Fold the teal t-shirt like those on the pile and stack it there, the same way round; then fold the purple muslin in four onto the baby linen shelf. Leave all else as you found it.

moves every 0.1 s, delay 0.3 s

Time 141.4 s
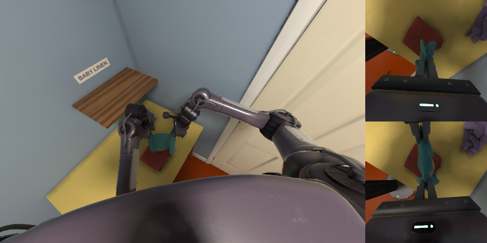C556 R486650325458591498495500600007e584589300 L457650323505600500494500600008e454622237

R502500507500511500500 L502500518500511500500e496494521
R502500507500511500500 L502500518501511500500e497494520
R501501507501510500500 L503500517501510500500e497494519
R501501507501510500500 L503501516500510500500e497493519
R501502507500510500500 L503502515500510500500e498493519
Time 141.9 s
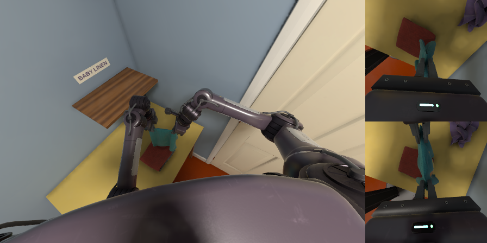C556 R487650329458591505513500599007e585590299 L459650333505600499513500599007e452620245

R500502507500510500500 L503502515501510499500e499492518
R500503505500510500500 L503503515501510499500e499492517
R500503505500509500500 L502503514500509500500e501491517
R500503505500508500500 L502503512500508500500
R499502505500508500500 L503502511501508500500
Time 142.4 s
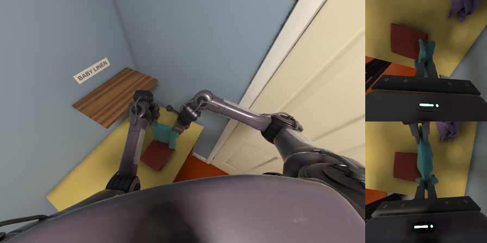C556 R488652334460591514533500594007e585591298 L461652344505600498534500594007e451616255

R499502504500508500500 L503502510501507500500
R499502503501507500500 L502502510500507500500
R499502502501506500500 L502502508500506500500
R499502501500505500500 L502502507501505500500
R499501501 L501501503501503500500
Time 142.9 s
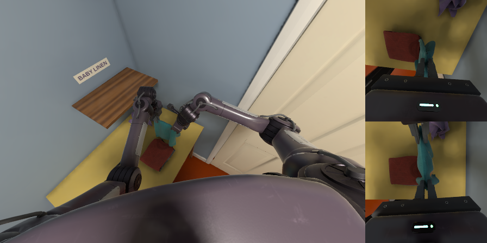C556 R488654338462590520547500588007e584593297 L462654351505600497547500588007e452612262

L500499500
hold
R500499498
hold
hold
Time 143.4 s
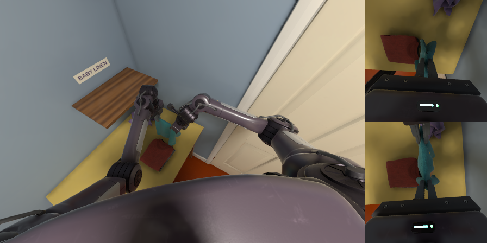C556 R487655338463590522551500586007e583594297 L463655353504600498551500586007e452611264

hold
R499500499 L498499498
hold
R499499498
hold
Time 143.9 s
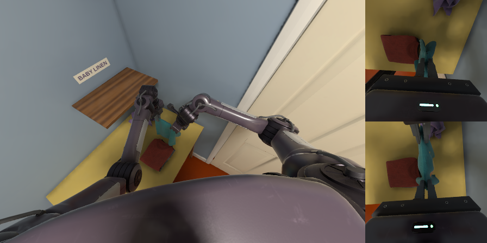C556 R487655338463590522551500586007e583594297 L463655353504600498551499586007e452611264

hold
hold
hold
hold
hold
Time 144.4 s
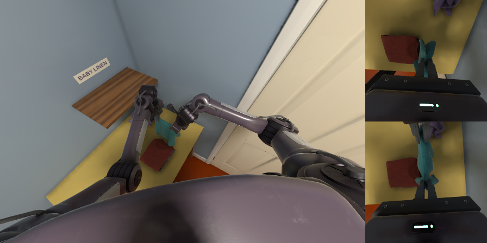C556 R487655338463590522551500586007e583594297 L463655353504600498551499586007e452611264

hold
hold
hold
R500503499 L499503499
R499507498 L499507498499500500500
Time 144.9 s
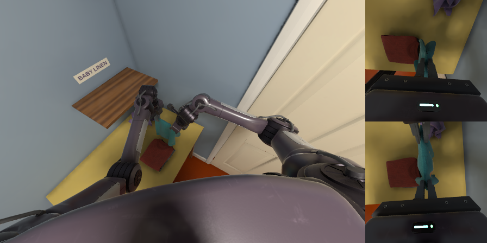C556 R487655338463591522551500586007e583594297 L463655353504600498551500586007e452611263

R499509498 L499510498
R499509497 L499510498
R498509496 L498510496
R498509496 L497509495500501500500
R497508495500501499500 L497508495
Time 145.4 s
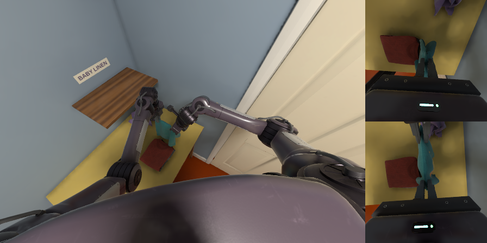C556 R487659338463591522551500586007e583595296 L463659353504600497551500586007e452611263

R496506494 L497506494
R495504492 L495505491
R494504489 L493504489
R492503486 L492502487
R492502485 L492502485
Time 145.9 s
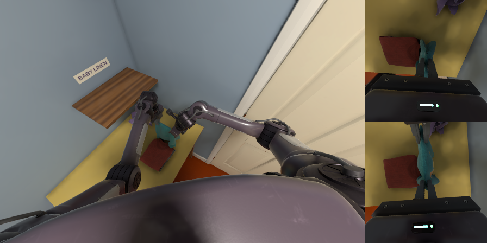C556 R485663335464591522552500586007e582597295 L461663350504600497552501586007e451613261

R492502486 L492502485
R492503487 L492503486
R492503487 L492503487
R492502486 L492502487
R493502487 L492502487
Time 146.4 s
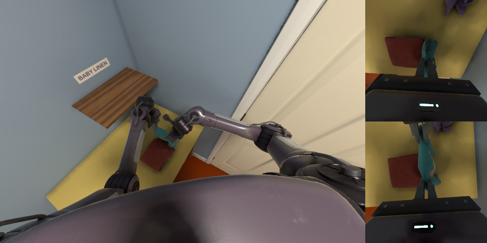C556 R481665329464591522552500586007e580599294 L457665343504600497552500586007e450617254

R493502488 L493502487
R494501489 L494501488
R494501489 L494501489
R495502490 L494501490
R495501491 L495501492
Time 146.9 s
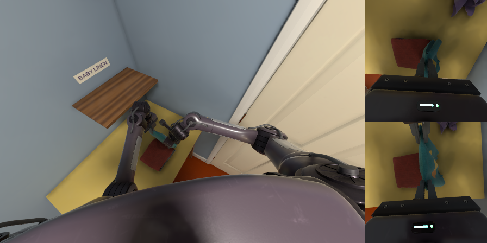C556 R477666322464591522552500586007e578601292 L453666337504600497552500586007e449620248

L498500495
hold
hold
L500500499
hold
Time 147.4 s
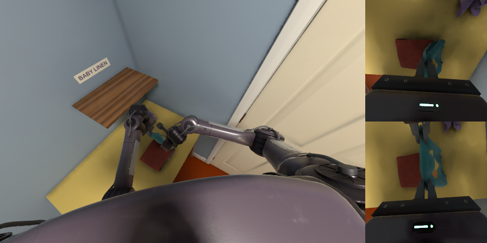C556 R476667319464591522552500586007e577603292 L451667334504600497552500586007e449621245

hold
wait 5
Le505498505
hold
R499500498 L500499498
R498501495 L498501495500500499500
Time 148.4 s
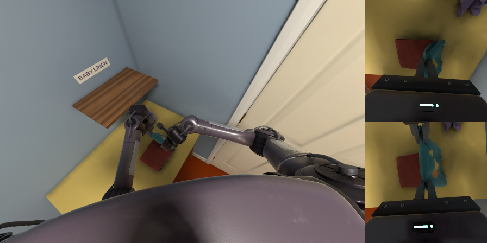C556 R476667319464591522552500586007e577603292 L451667334504600497552501586007e449621245

R497503493501500500500 L497502493501500499500
R496503491 L496503492
R496504491501500500500 L495504491501500500500
R495505491502500499500 L495505490501500499500
R495505491 L494505490501500499500
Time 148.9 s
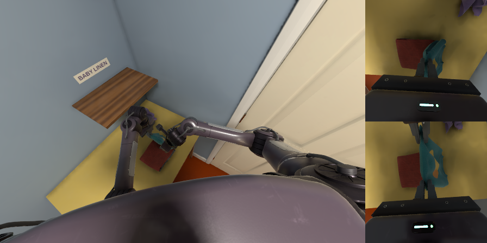C556 R474668317464591522552499586007e576603291 L450668332505600498552499586007e450621243

R495506490 L495506489502500499500
R495507489502500500500 L494507489
R494508488 L494508488501500499500
R494509488502499499500e493501502 L494508489502500499500
R494510489502499498500 L494510489502500499500
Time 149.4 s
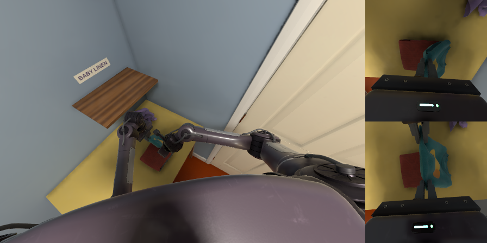C556 R472672312465590525552496586007e574605290 L447672326507600500551496586007e451623236

R494511490503500499500 L493512488502500499500
R493513488503500499500 L494512488503500498500
R494513488503500498500 L494513488503500498500
R494513488503500498500 L495514488503500498500
R494514489503500499500 L494515489503500498500
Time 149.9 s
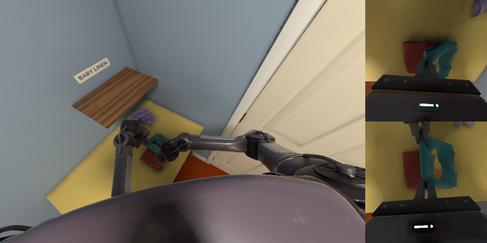C556 R468678306467590529551491586007e571606290 L444678321509599504551491586007e452624229

R495515490503500499500 L495515489503500499500
R495514490503500498500 L495514490503500499500e498500492
R495513490503500498500 L495513491503500498500e498500494
R495512491503500499500 L495512490503500498500
R496512492503500499500 L496512491503500498500
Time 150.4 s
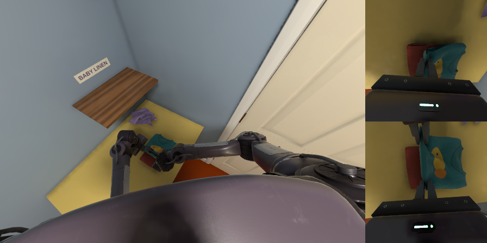C556 R465686301470589534550485585007e565607290 L440686315512599510550485585007e453624223

R496511492503500498500 L497511492503500498500
R497511492502500498500 L497510493503500499500
R497510493502500499500 L497509494503500499500
R497509494503500499500 L497509494502500499500
R498508495 L499509494502500499500
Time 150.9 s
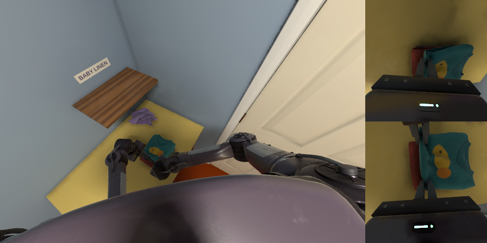C556 R462693297473588538550479584007e558608290 L438693311516597516550478584007e454624219

R499507495502500499500 L498507495502500499500e497500498
R499506495 L498505496502500499500e497500499
L500503497
hold
hold
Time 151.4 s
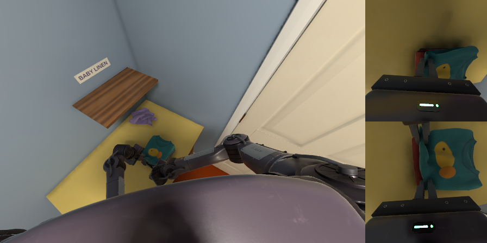C556 R460697295475587542550474583009e553609289 L436698309518596520549474583008e454624217

hold
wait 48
R501500497 L500499497
R500498495 L500498495
R500498494 L500498494
R499499494 L499498495
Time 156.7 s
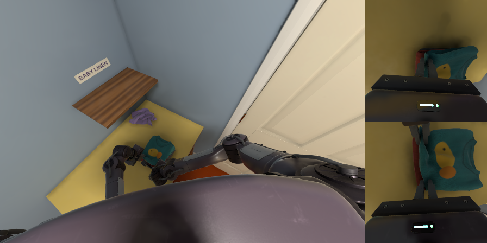C556 R460697295475587542550474583008e553609289 L436697309518596520549473583008e454623216

R500500495 L500499495
R501500496
R501500498 L500500498
L500499499
hold
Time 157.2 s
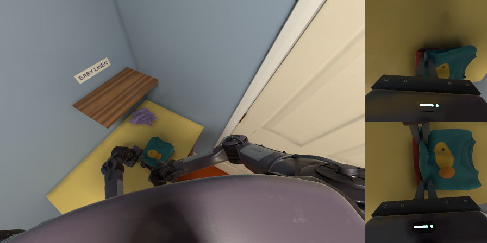C556 R460697292475587542549474583008e553609289 L436697307518596520549474583008e455623215

hold
hold
hold
L501500499
L502500500
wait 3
Le493501501
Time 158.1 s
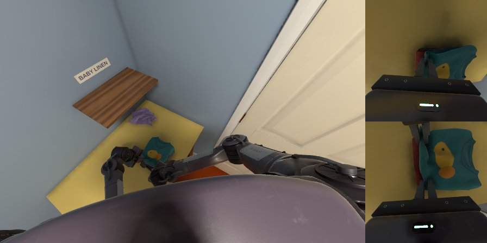C556 R460697292475587542549474583008e553609289 L436697307518596520549474583007e455623215

Le483502500
Le475502500
Le471501500
Le469500501
Le467499502
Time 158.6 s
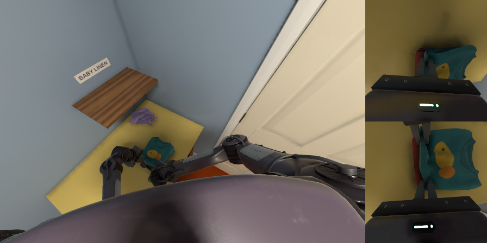C556 R460697292475587542549474583008e553609289 L436697307518596520549474583007e449624214

Le465497503
Le464495504
Le464493506
Le463491507
Le463489509
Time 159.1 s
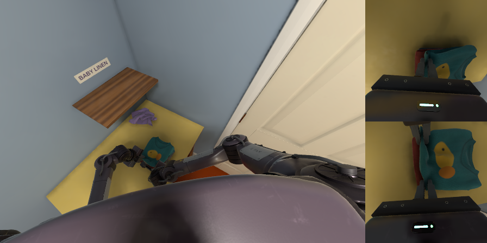C556 R460697292475587542549474583008e553609289 L436697307518596520549474583007e430622214

Le465487511
Le466485513
R501500499500500500528 L501499499500500500528e475487511
R501499499 Le489494506
L501498499
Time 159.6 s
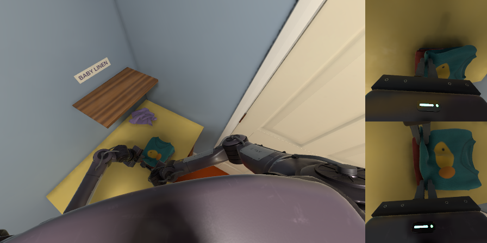C556 R460697292475587542549474583008e553609289 L436697307518596520549474583007e414617217

R500499498 L500498498
R499498496 L500498497
R499497496 L499498496
R498497496 L499497495
R498497496 L499497496
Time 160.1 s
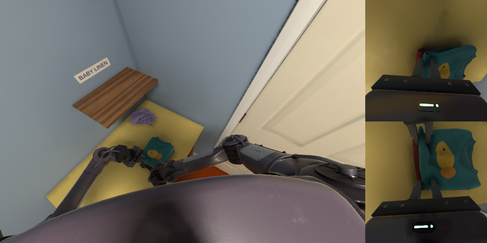C556 R460696292475587542549474583031e553609288 L436696306518596520549474583024e407614219

R498495495 L499495496
R498492494 L498492494
R498489493 L497489493
R497485492 L496485492
R496481492e498500500 L496481491
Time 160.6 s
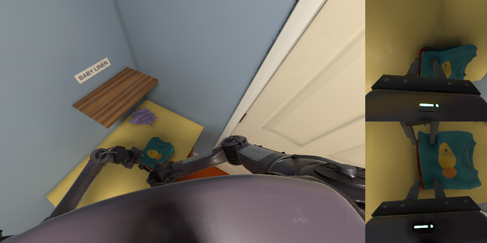C556 R459694289475587542549474583036e552610288 L435694304518596520549474583035e406613216

R496479492 L496479491
R496479492 L497479493
R498481493 L498481493
R498485495 L498485494
R499490496 L499490496
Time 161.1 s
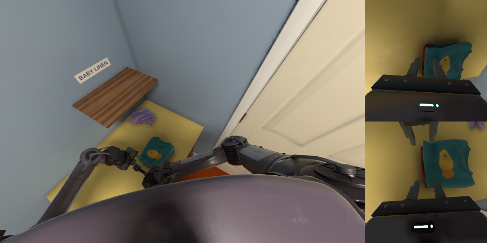C556 R456685286475587542549474583036e552610288 L432685300518596520549474583035e403611213

R500494497 L500494498
hold
hold
hold
hold
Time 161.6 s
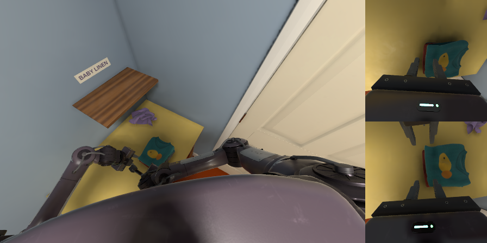C556 R455679284475587542549474583036e553611286 L431679298518596520549474583035e401609211

hold
L502499499
R502500500
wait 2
R501499499
B500500501
B502497507
B505492518
B509487530
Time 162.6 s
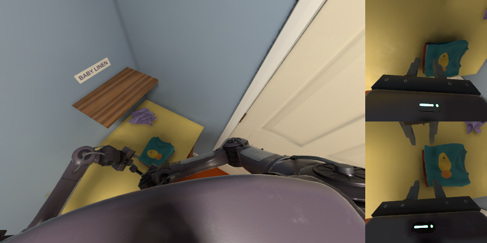C556 R455679284475587542549474583036e553611286 L432679298518596520549474583035e401609211

B513482542
B516477552
B519474560
B521471567
B522470572
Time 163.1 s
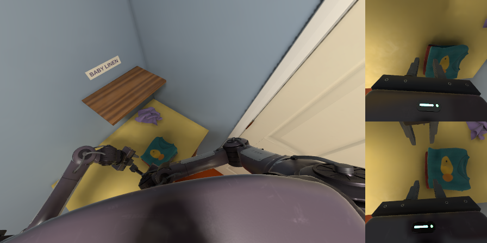C556 R456679284475587542549474583036e554611285 L432679299518596520549474583035e401609213

B523469575
B524469574
B523470572
B521471569
B519474563
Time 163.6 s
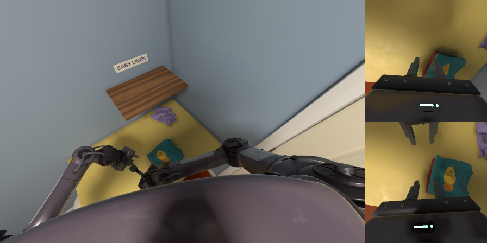C556 R455679284475587542549474583036e553611284 L431679298518596520549474583035e400609213

B517477554
B513481544
B509486533
B506491521
B503496509
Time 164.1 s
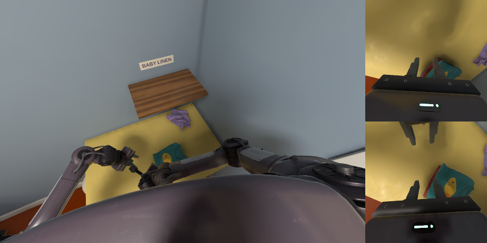C556 R455679283475587542549474583036e552611286 L431679298518596520549474583035e401609211

hold
hold
L496498494500503502500 B500500500
L491497490499507504504
L487496487499509505500
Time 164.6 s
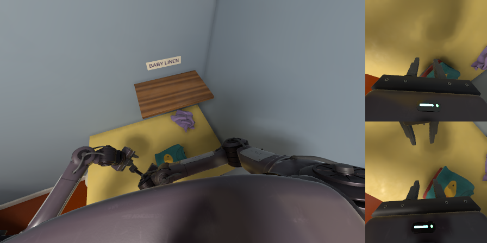C556 R455679283475587542549474583036e553611286 L431679298518596520549474583035e401609211

L485495485499510505506
L482495482498512505500
L480494481498512506500e481481496
L479494480499513507500e480478494
L480494480499513507505
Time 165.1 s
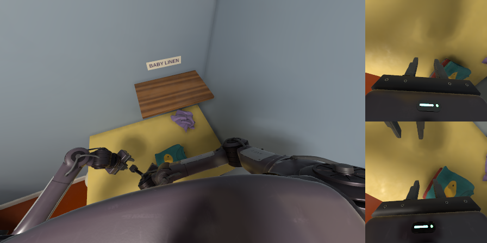C556 R455679284475587542549474583036e553611286 L424677291513598515565481573041e395603208

L480494481498513507500
L481494481498513507500
L482495483498512506500
L483495484499510505503
L485495486499509505500
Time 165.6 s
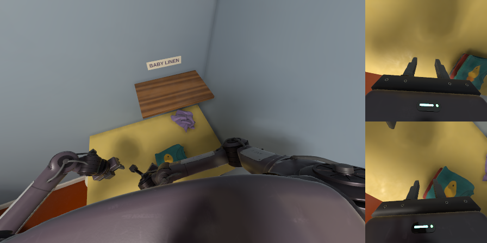C556 R456679284475587542549474583036e553611286 L412674280503599510583492555046e387591204

L489496488499508504500
L494498493
L499499498500501501500
L501499499
hold
